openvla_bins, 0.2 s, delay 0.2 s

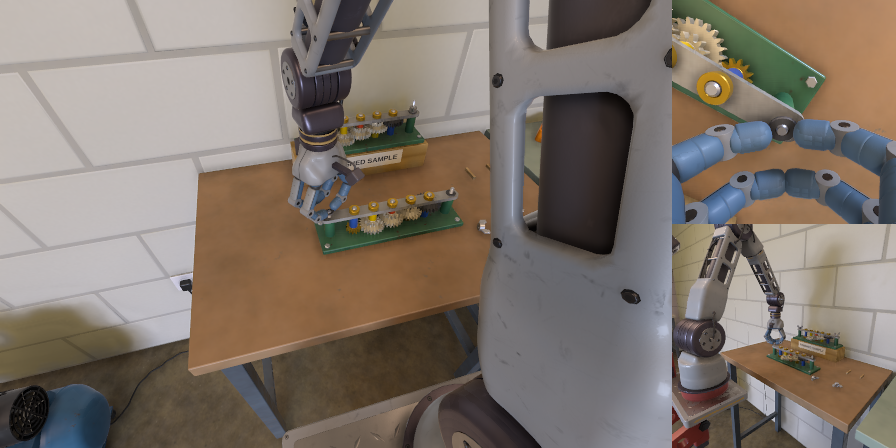R -27 -29 606, 0 68 73, -68 54 -50, 13, tips 18 -15 130, 18 14 131, -18 6 130, -18 -6 130. Base. Head -15 48. Camera 497, 0 -68 -74

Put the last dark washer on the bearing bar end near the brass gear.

128 128 129 128 128 128 0 128 128 128 128 128 128 128 128 128 128 128 128 128 128 128 128 128
